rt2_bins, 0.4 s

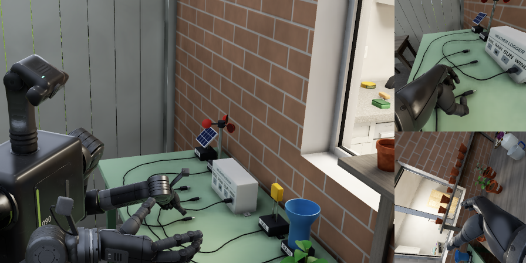R 469 -199 494, 37 92 16, 92 -33 -23, 96, tips 15 -12 123, 21 106 124, 4 106 125, -13 107 122, -28 104 102. L 178 586 51, 41 38 -83, 69 -73 0, 24, tips 16 -16 108, 17 -68 108, 6 -43 74, -10 -40 66, -21 -39 60. Base. Camera 789 -973 984, -32 88 -35, 94 35 3

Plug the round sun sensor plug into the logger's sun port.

0 128 128 128 128 128 128 0 128 128 128 128 128 128 128 128 128 128 128 128 128 128 128 136 135 121 115 142 131 225 129 122 127 129 135 125 128 128 127 128 128 127 128 128 127 128 128 128
